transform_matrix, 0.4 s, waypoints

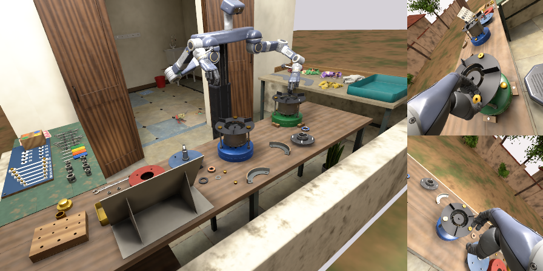R 368 -410 425, 0 0 -100, 100 8 0, 38, tips 15 20 125, 24 73 125, 6 73 126, -10 40 66, -21 39 60. L 399 280 208, 0 0 -100, -45 89 0, 15, tips 16 -32 124, 24 -62 125, 6 -63 125, -10 -40 59, -22 -40 53. Base. Camera 1459 -1162 782, -76 45 -47, 55 83 -9
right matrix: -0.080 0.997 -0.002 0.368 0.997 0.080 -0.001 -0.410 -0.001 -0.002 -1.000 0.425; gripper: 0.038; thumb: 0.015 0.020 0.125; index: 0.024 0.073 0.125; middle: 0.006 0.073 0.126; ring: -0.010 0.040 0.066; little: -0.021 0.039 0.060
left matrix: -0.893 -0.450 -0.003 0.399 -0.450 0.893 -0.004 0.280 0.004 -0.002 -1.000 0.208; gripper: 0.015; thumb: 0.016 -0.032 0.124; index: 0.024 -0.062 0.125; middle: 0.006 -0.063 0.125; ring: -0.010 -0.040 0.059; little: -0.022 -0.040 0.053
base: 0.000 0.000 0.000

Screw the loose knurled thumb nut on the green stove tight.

right thumb: 0.015 0.020 0.124; middle: 0.006 0.073 0.125; little: -0.021 0.039 0.059
left matrix: -0.983 -0.184 -0.005 0.400 -0.184 0.983 -0.003 0.280 0.005 -0.002 -1.000 0.209; gripper: 0.000; thumb: 0.018 -0.060 0.112; index: 0.021 -0.046 0.119; middle: 0.006 -0.049 0.118; ring: -0.010 -0.042 0.056; little: -0.021 -0.041 0.052
